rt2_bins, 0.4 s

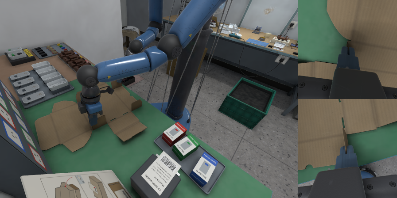R 394 -113 53, 57 -1 -82, -2 -100 0, 2. L 642 102 56, 15 0 -99, -1 -100 0, 2. Base. Camera 708 525 542, -49 -55 -67, -78 62 6

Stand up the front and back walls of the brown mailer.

0 143 128 138 129 188 128 242 112 128 139 126 68 129 242 128 128 128
